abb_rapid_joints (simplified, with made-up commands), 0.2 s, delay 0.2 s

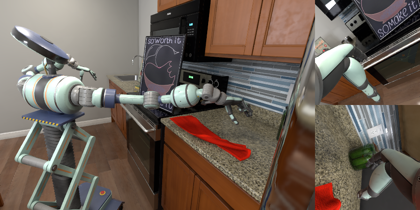R joints 78 63 68 47 -27 -52 -73, 182 -1027 1071, -21 -61 -77, 68 -65 33, 72, tips 15 4 124, 24 90 125, 6 93 125, -10 40 66. L joints 103 54 -70 127 -94 71 -141, 457 108 1116, 13 -11 -99, -76 63 -17, 96, tips 15 12 123, 21 -106 124, 4 -106 125, -13 -107 122. Torso joints 333. Camera -691 -866 1388, 90 29 -32, 32 -95 3
T_ROB_R: MoveAbsJ [77.7,62.7,67.8,47.2,-27.5,-52.4,-72.7], v10, fine, tool0;
T_ROB_R: g_MoveTo 72.1;
T_ROB_R: Set_thumb [15.0,4.5,124.4];
T_ROB_R: Set_index [23.7,90.4,125.5];
T_ROB_R: Set_middle [6.0,92.7,125.0];
T_ROB_R: Set_ring [-9.7,40.3,66.0];
T_ROB_L: MoveAbsJ [102.6,53.9,-70.1,126.8,-94.4,71.2,-141.4], v10, fine, tool0;
T_ROB_L: g_MoveTo 96.0;
T_ROB_L: Set_thumb [15.0,12.0,123.1];
T_ROB_L: Set_index [21.1,-105.6,124.2];
T_ROB_L: Set_middle [4.0,-106.2,125.3];
T_ROB_L: Set_ring [-12.6,-106.9,121.5];
Set_torso [332.9];

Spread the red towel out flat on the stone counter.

T_ROB_R: MoveAbsJ [78.7,60.6,73.2,50.7,-30.5,-49.6,-60.5], v150, fine, tool0;
T_ROB_R: g_MoveTo 41.2;
T_ROB_R: Set_thumb [15.0,20.1,124.5];
T_ROB_R: Set_index [23.6,76.3,125.6];
T_ROB_R: Set_middle [6.0,74.8,125.3];
T_ROB_R: Set_ring [-9.7,40.4,65.8];
